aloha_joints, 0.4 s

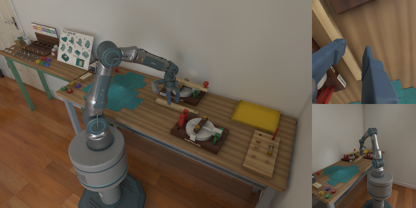R joints 27 15 107 0 58 -86, 463 -221 105, 0 -1 -100, -86 51 0, 39. Torso joints 62. Base. Camera -465 -873 987, 60 50 -62, 62 -78 -2
[0.469, 0.265, 1.863, -0.007, 1.009, -1.503, 0.43, 0.062, 0.000, 0.000, 0.000]

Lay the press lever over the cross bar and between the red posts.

[0.321, 0.328, 1.876, -0.001, 0.933, -1.847, 0.43, 0.062, 0.000, 0.000, 0.000]
